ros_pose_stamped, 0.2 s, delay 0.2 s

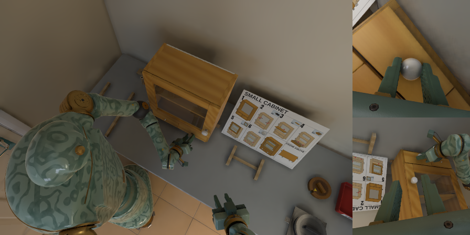R 534 -190 329, 2 66 -75, -100 5 2, 30. L 512 160 55, 68 62 -39, -70 40 -59, 29. Base. Camera 363 -218 1181, 8 41 -91, 98 -20 -1
right_pose: {position: {x: 0.5342, y: -0.1904, z: 0.3287}, orientation: {x: -0.641, y: 0.680, z: 0.252, w: 0.250}}
right_gripper: {position: 0.0299}
left_pose: {position: {x: 0.5118, y: 0.1599, z: 0.0554}, orientation: {x: -0.546, y: 0.629, z: 0.010, w: 0.553}}
left_gripper: {position: 0.0292}
base: {forward: 0.0000, left: 0.0000, turn_left: 0.000}

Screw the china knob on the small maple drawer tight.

right_pose: {position: {x: 0.5344, y: -0.1904, z: 0.3287}, orientation: {x: -0.641, y: 0.680, z: 0.252, w: 0.250}}
left_pose: {position: {x: 0.5121, y: 0.1597, z: 0.0563}, orientation: {x: -0.726, y: 0.406, z: -0.184, w: 0.524}}
left_gripper: {position: 0.0412}
base: {forward: 0.0001, left: 0.0001, turn_left: 0.000}
